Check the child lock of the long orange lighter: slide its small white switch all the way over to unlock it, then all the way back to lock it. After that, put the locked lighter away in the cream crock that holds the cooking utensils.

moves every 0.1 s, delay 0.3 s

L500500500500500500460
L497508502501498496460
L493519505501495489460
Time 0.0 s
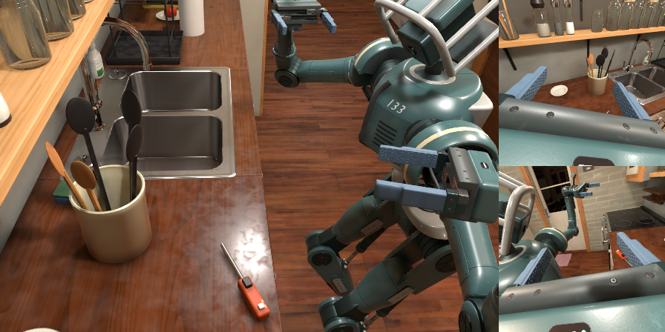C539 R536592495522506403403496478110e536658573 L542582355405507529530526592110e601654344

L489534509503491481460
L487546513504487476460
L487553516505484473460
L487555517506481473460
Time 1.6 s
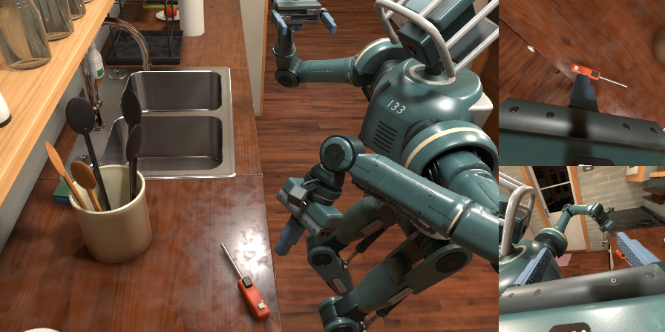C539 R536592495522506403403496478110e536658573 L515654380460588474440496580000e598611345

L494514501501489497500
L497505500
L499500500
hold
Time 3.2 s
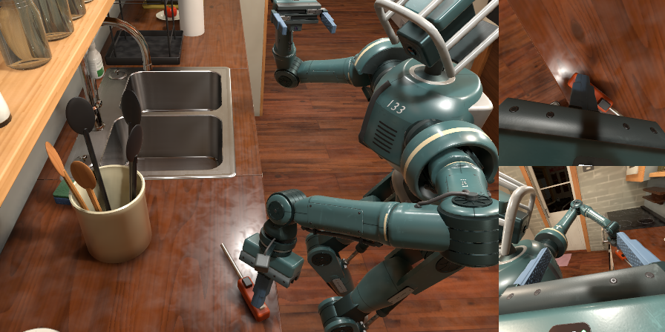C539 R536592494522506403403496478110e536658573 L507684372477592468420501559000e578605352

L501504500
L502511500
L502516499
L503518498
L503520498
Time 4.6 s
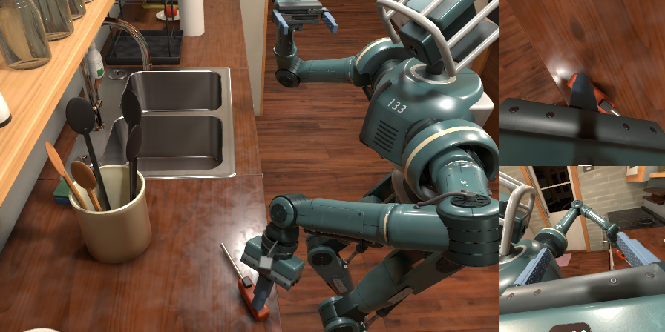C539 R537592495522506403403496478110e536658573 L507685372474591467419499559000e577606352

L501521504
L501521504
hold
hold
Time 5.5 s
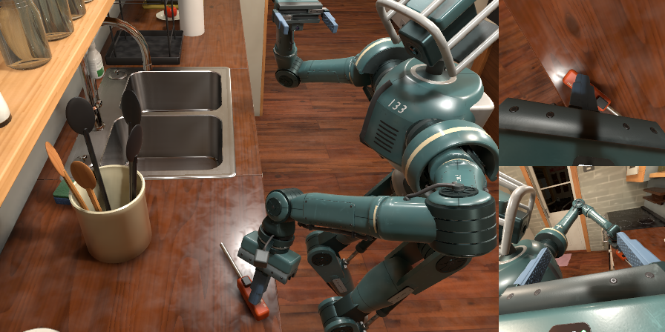C539 R537591495522506403403496478110e536658573 L505685375475591466419500559000e574604354

L509521486
L509521486
L508521487
L509521485
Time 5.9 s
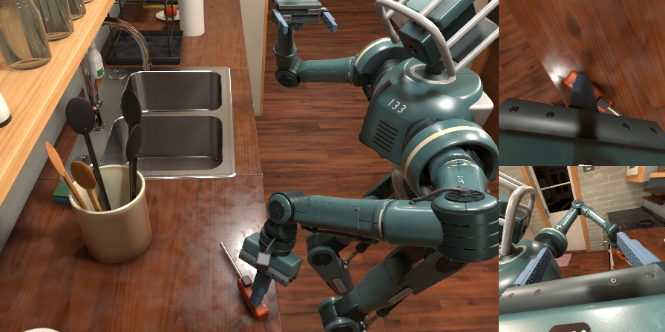C539 R537591495522506403403496478110e536658573 L506685375474591468420498559000e577606352

hold
L507518491
L502505499
L498489505501498496500
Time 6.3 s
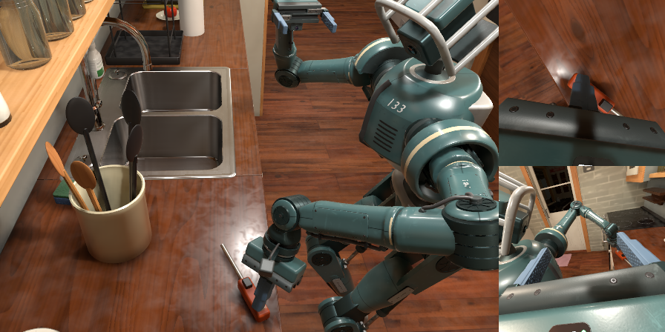C539 R537591495522506403403496478110e536658573 L507685371473591469420497560000e580607350

L498476506507492498500
L502471503513484500500
L505482500518478501500
L504494500521474500500
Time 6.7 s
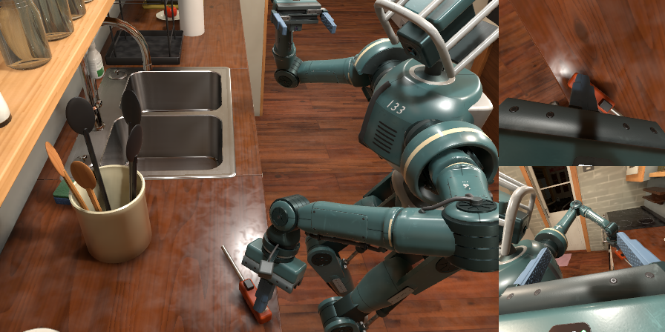C539 R536592494522506403403496478110e536658573 L507684371477592469419499558000e580606351

L504498500522473500500
L504498501522473500500
L503498500522473500500e515522490
L502498500521474501500
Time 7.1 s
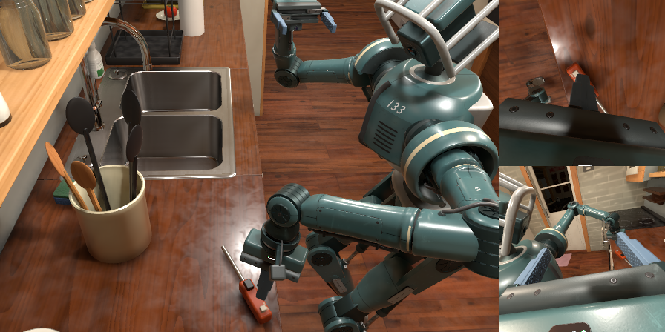C539 R536591494522506403403496478110e536658573 L509676372483598488405487529000e586608348

L503499500519476501500
L502498500517480500500
L501498500513484500500
L500499500510488500500
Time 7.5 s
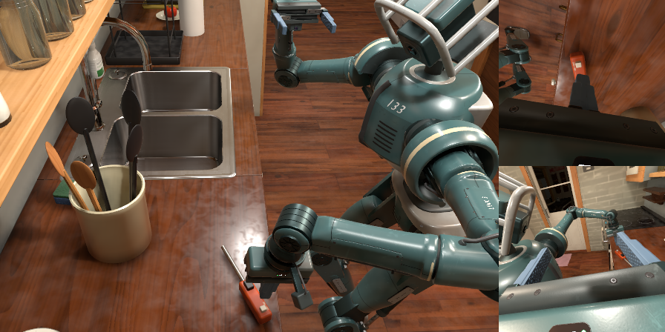C539 R536591494522506403403496478110e536658573 L510675372481597514403483483000e593617344

L500500500505494500500
hold
L500500500500500500500
hold
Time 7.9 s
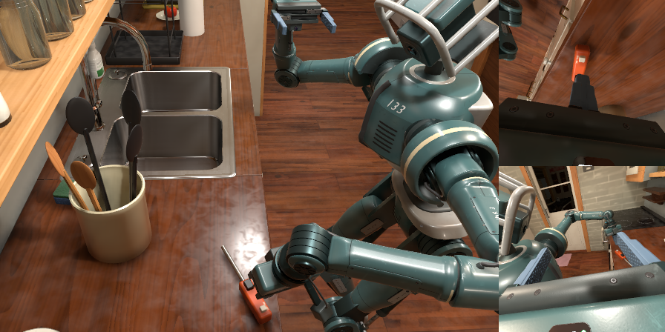C539 R536591495522506403403496478110e536658573 L511674372475592528411489456000e599624342

L500501500500500500540
L500504500500500500540
L499508500500500500540
L499512500500500500540
L499516501500500500534
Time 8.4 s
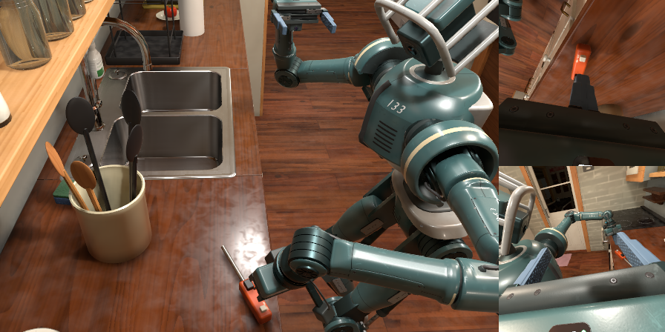C539 R536591495522506403403496478110e536658573 L511674372474592529412490454000e599624342

L498519501
L498521501
L498520501
L499519501
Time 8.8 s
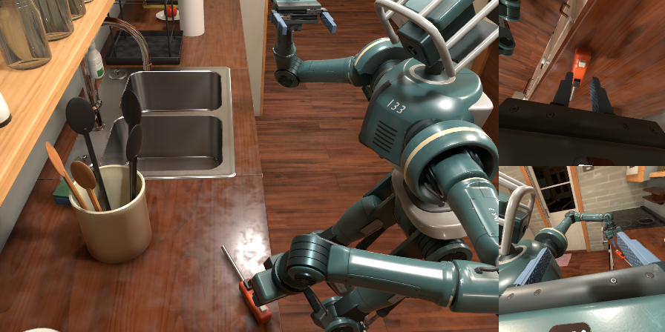C539 R536591495522506403403496478110e536658573 L511679372474592529412490454033e599624342

L499516500
L499513500500499500500
L499510500
L499507500
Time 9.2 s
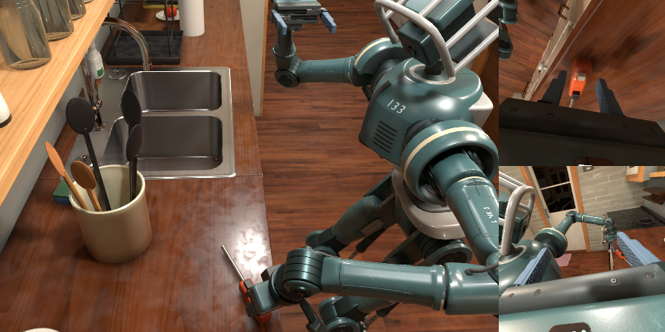C539 R536591495522506403403496478110e536658573 L510687373474592529412490455049e597624342

hold
hold
hold
L500500501500500500460
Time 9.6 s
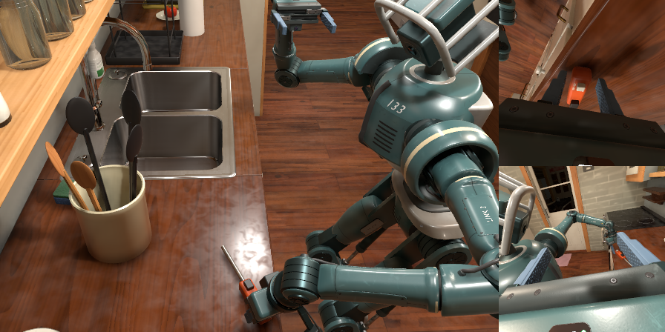C539 R536592495522506403403496478110e536658573 L509692373474592529412490454049e595623343

L500500501500500500460
L500500500500500500460
L500500500500500500465
hold
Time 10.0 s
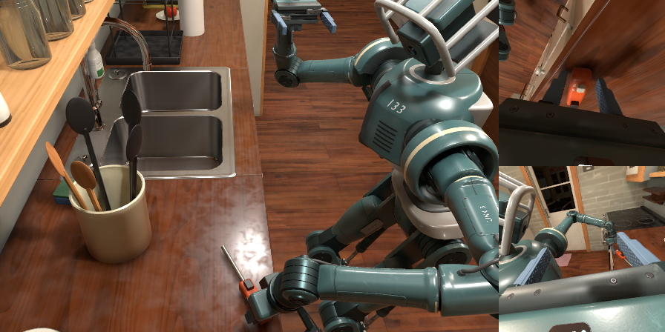C539 R536592495522506403403496478110e536658573 L509692373474592529412490454043e595623343

hold
L499494499499502504500
L497482497498504511500
L494472495496506520500
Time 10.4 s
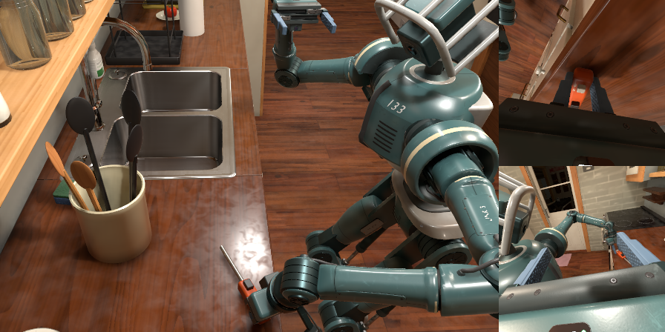C539 R536592495522506403403496478110e536658573 L509692373474592529412490454029e595623343

L491467493493508527500
L489466491490509531500e533549503
L488466489488509532500
L488466486487509532500
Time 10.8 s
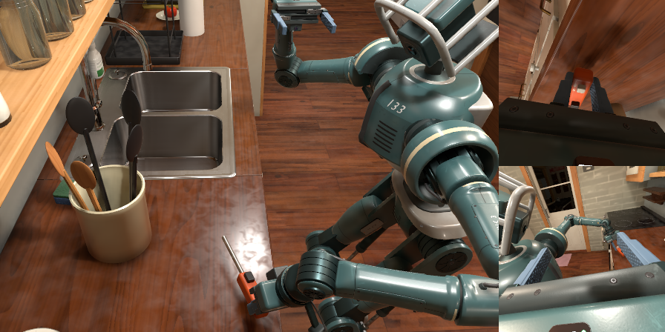C539 R536592495522506403403496478110e536658573 L508685371461588527412474459029e603631341

L486463485486509532500
L484461485485509532500
L483459485485508531500
L483458485484507531500e501514505
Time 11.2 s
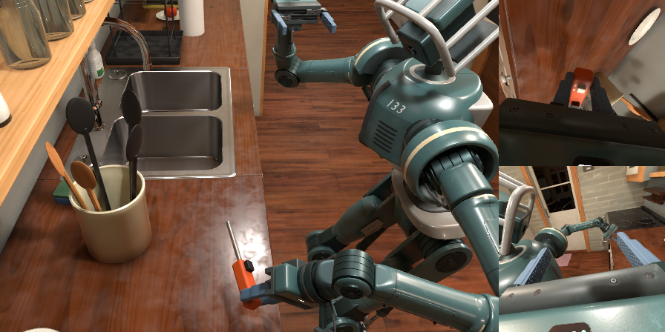C539 R536592495522506403403496478110e536658573 L503669365424562521435426483029e616651344

L482458486483506531500
L480459489482505530500
L478458492480505530500
L477458497479504530500
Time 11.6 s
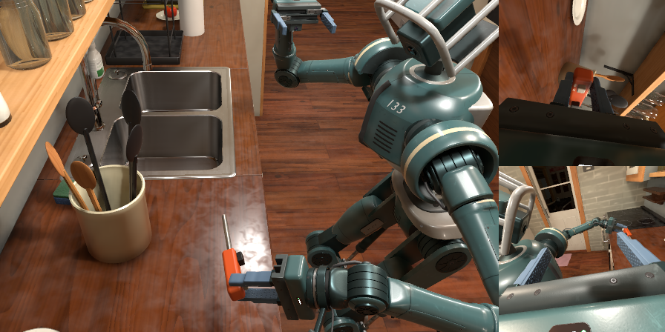C539 R536592495522506403403496478110e536658573 L495650359406526520475404511029e619660347

L475460502479503529500e460524510
L472461510477503528500e451521513
L471462517475502527500e442523521
L469465527474502526500
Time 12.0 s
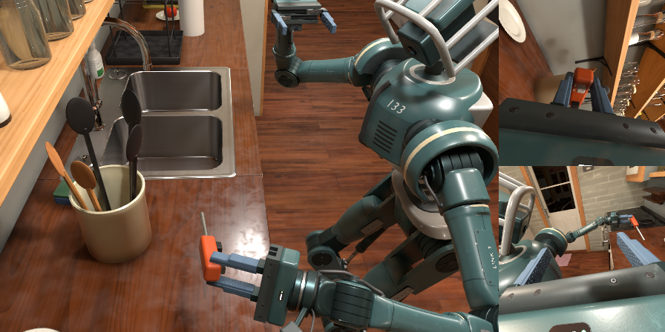C539 R536592494522506403403496478110e536658573 L486632356404490525519410540029e610667349

L467469537473503524500
L468475541473504522500
L472483541475504519500
L478492535479503515500
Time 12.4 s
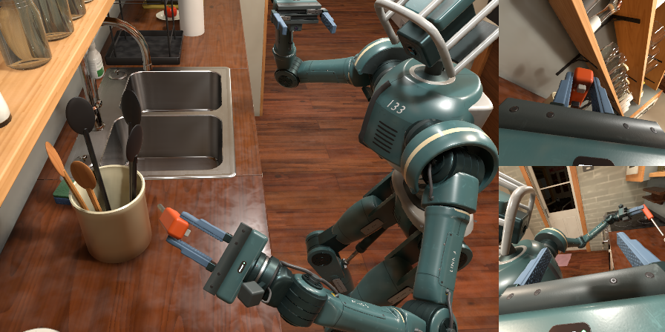C539 R536592494522506403402496478110e536658573 L474619362412468535548439564029e585676357

L485498526484503511500
L491500515489502507500
L496500506495501503500
hold
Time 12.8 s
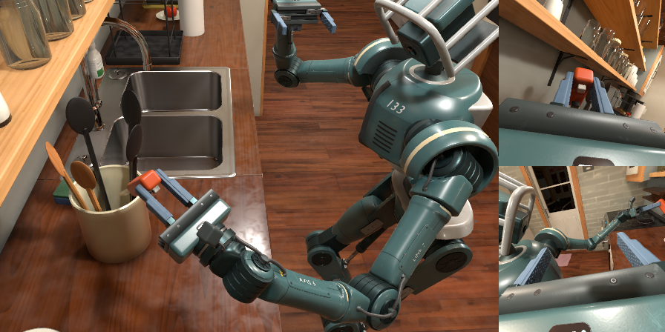C539 R536592495522506403403496478110e536658573 L460611381426461555564485575029e562674369

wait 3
L501500499
L501500498
L500500499
hold
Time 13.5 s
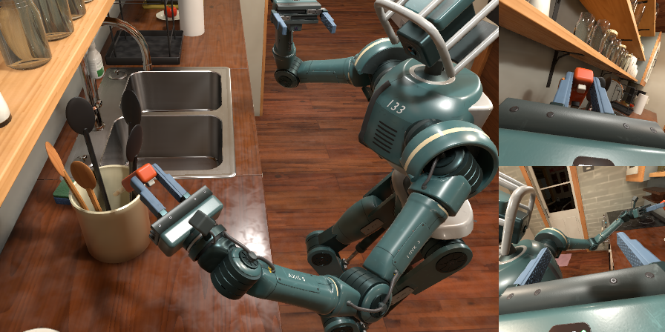C539 R536592495522506403403496478110e536658573 L458611383428462559566493575029e558672371

L500500500
hold
L498504503
L493511508501500501500
L488519515502500501500
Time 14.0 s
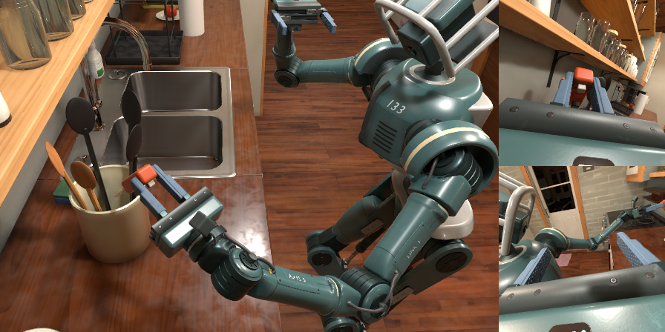C539 R536592495522506403403496478110e536658573 L459611383428462559566493575029e558672371

L483524521502500501500
L479525525500500499500
L477525527497500497500
L475524528494500495500
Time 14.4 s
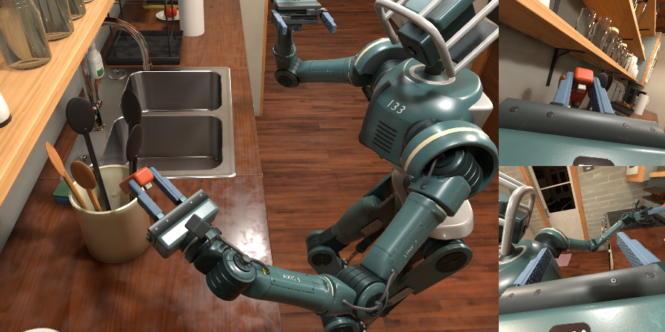C539 R536592495522506403403496478110e536658573 L456616386429461558566492575029e557675375

L474523529492500492500
L474524528490500490500
L477525525488500489500
L481526520488500489500
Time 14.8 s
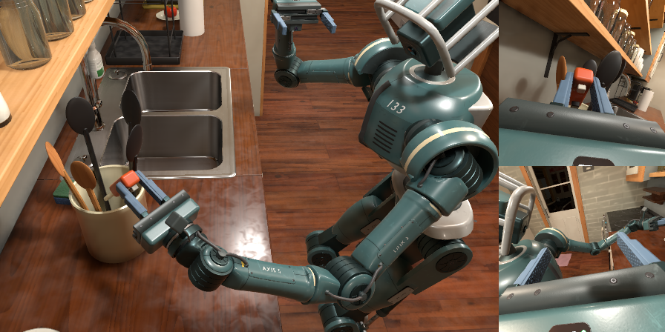C539 R536592494522506403403496478110e536658573 L445627398427466560566492575029e552676382

L487525513490500489500
L493523506492500491500
L497519500493500493500
L500514498496500495500
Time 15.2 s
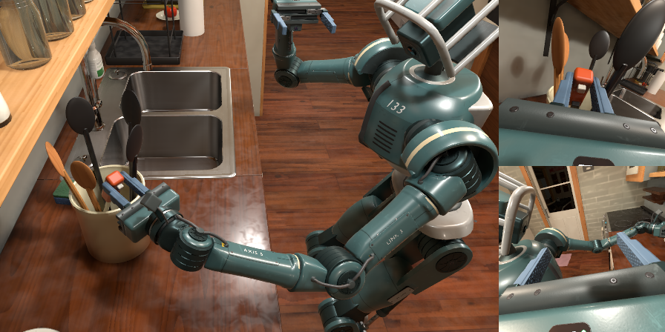C539 R536592495522506403403496478110e536658573 L435638409424489564565494576029e547670383

hold
hold
hold
hold
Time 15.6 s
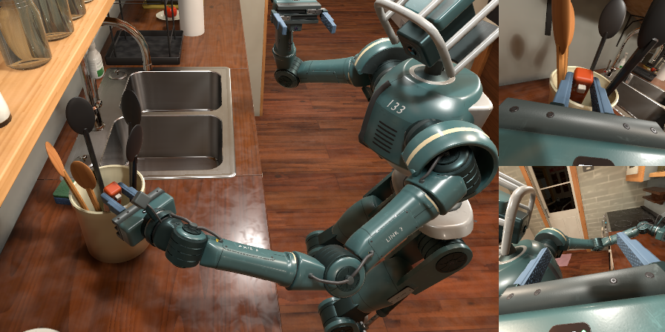C539 R536592495522506403403496478110e536658573 L433647410423504564564494577029e546667381

hold
L500499501
hold
L500499501
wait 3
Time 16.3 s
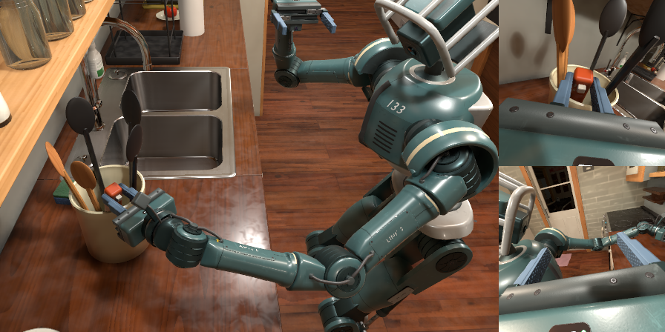C539 R536592495522506403403496478110e536658573 L433647410423504564564494577029e547667381

L500502500
L500505500
L500506500
L500506500
L500506500
L500506500
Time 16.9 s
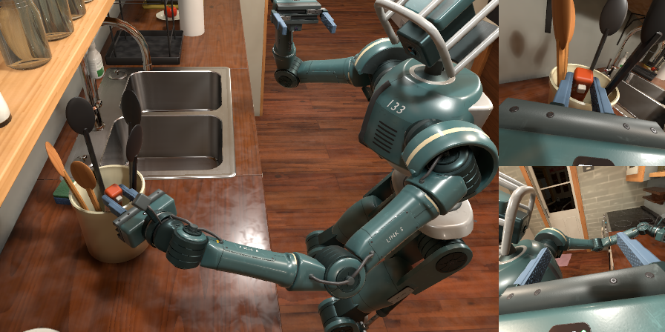C539 R536592495522506403403496478110e536658573 L433648410423504564564494577029e547668381

L500500500
hold
hold
hold
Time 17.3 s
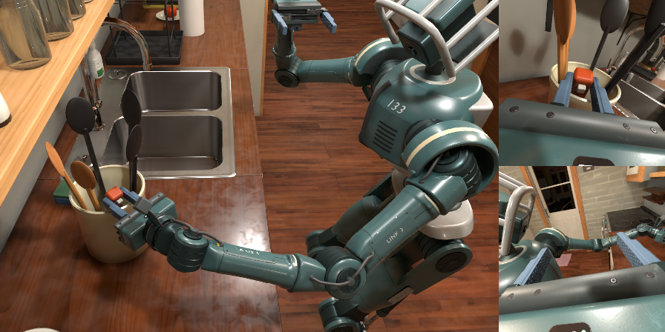C539 R536591495522506403403496478110e536658573 L433649410423503564564494577029e547669382

hold
hold
L500500500499500500510
L500500500499500500509
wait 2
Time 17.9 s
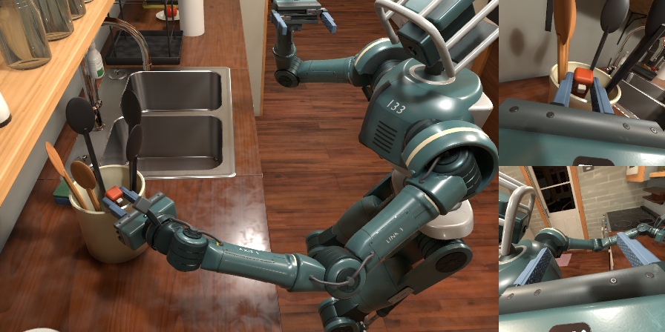C539 R536592495522506403403496478110e536658573 L433649410423504564564494577029e547669381

hold
L506499495
L516497486
L526493477
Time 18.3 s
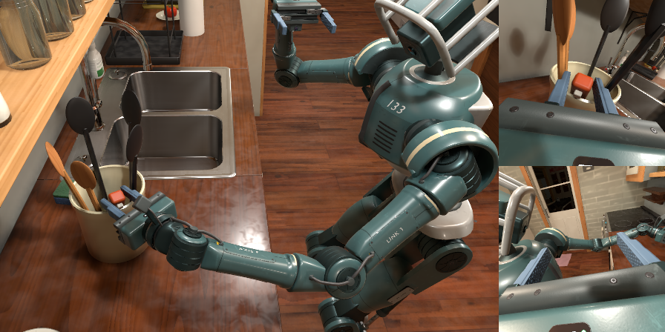C539 R536592495522506403403496478110e536658573 L433649410423504564564495577038e547668381

L532490472
L533488472
L530487475
L525488479
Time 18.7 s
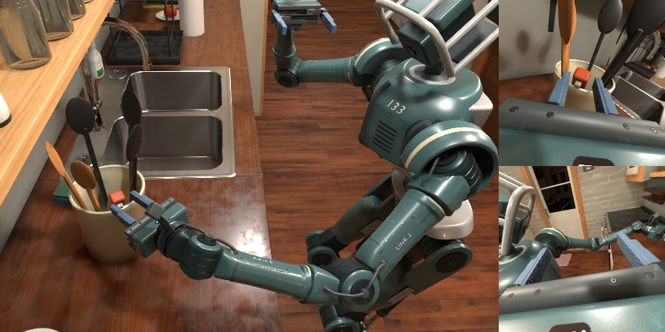C539 R536592495522506403403496478110e536658573 L442647403423504564564495577038e552670376

L519490484
L512493490
hold
hold
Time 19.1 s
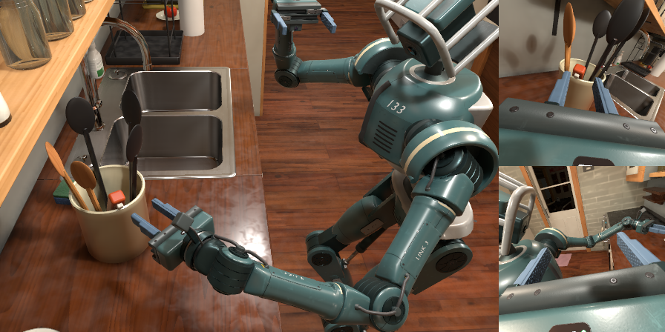C539 R536592495522506403403496478110e536658573 L453642393423504564564495577038e563671365

hold
hold
L500500499
hold
L500500500
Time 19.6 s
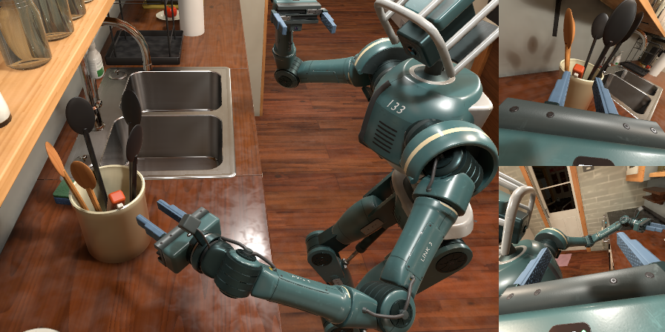C539 R536592494522506403403496478110e536658573 L456640391423504564564495577038e566670363

hold
hold
hold
hold
hold
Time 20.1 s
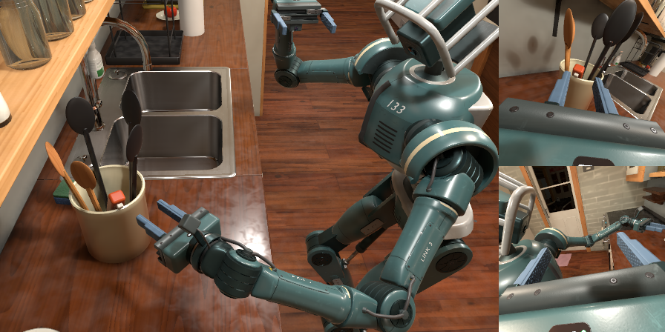C539 R536592495522506403403496478110e536658573 L456640391423504564564495577038e566670363

hold
hold
hold
hold
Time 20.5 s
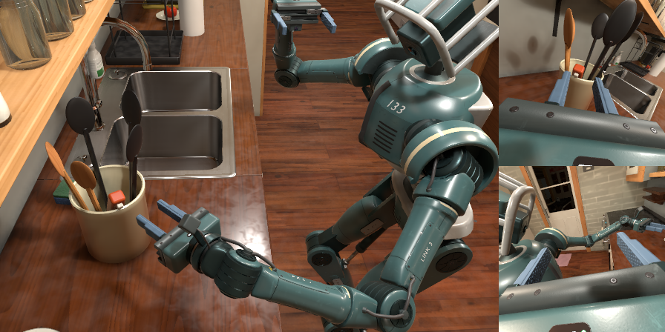C539 R536592495522506403403496478110e536658573 L456640391423504564564495577038e566670363

done
